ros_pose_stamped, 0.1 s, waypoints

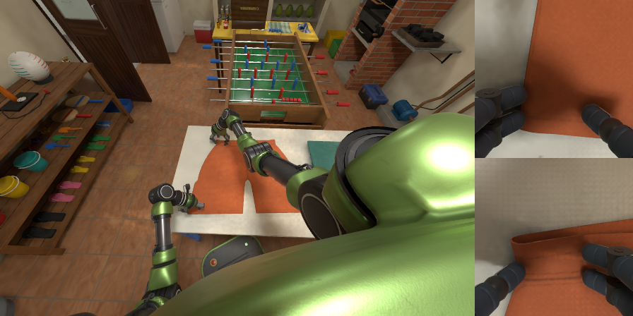R 730 -204 19, 0 0 -100, -47 -88 0, 46, tips 0 -32 145, 12 31 146, -12 31 146. L 396 84 18, 0 -1 -100, -39 -92 0, 45, tips 0 31 145, 12 -30 147, -12 -31 147. Base. Head -26 57. Camera 110 -16 839, 48 -24 -84, -43 -90 1
right_pose: {position: {x: 0.7303, y: -0.2040, z: 0.0189}, orientation: {x: -0.971, y: 0.240, z: 0.000, w: 0.000}}
right_gripper: {position: 0.0457}
right_thumb: {thumb_x: 0.0000, thumb_y: -0.0321, thumb_z: 0.1454}
right_index: {index_x: 0.0115, index_y: 0.0308, index_z: 0.1464}
right_middle: {middle_x: -0.0115, middle_y: 0.0307, middle_z: 0.1465}
left_pose: {position: {x: 0.3964, y: 0.0840, z: 0.0176}, orientation: {x: 0.980, y: -0.197, z: 0.001, w: 0.003}}
left_gripper: {position: 0.0448}
left_thumb: {thumb_x: 0.0000, thumb_y: 0.0314, thumb_z: 0.1451}
left_index: {index_x: 0.0115, index_y: -0.0304, index_z: 0.1466}
left_middle: {middle_x: -0.0115, middle_y: -0.0306, middle_z: 0.1466}
base: {forward: 0.0000, left: 0.0000, turn_left: 0.000}
head: {pan: -0.450, tilt: 1.000}

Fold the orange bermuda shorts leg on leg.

right_pose: {position: {x: 0.7299, y: -0.2037, z: 0.0161}, orientation: {x: -0.972, y: 0.237, z: 0.000, w: 0.003}}
right_gripper: {position: 0.0453}
right_thumb: {thumb_x: 0.0000, thumb_y: -0.0316, thumb_z: 0.1455}
right_index: {index_x: 0.0115, index_y: 0.0310, index_z: 0.1466}
right_middle: {middle_x: -0.0115, middle_y: 0.0310, middle_z: 0.1466}
left_pose: {position: {x: 0.3962, y: 0.0839, z: 0.0156}, orientation: {x: 0.982, y: -0.191, z: 0.002, w: -0.001}}
left_gripper: {position: 0.0450}
left_thumb: {thumb_x: 0.0000, thumb_y: 0.0317, thumb_z: 0.1452}
left_index: {index_x: 0.0115, index_y: -0.0308, index_z: 0.1466}
left_middle: {middle_x: -0.0115, middle_y: -0.0308, middle_z: 0.1466}
base: {forward: 0.0000, left: 0.0002, turn_left: 0.000}
head: {pan: -0.443, tilt: 0.998}
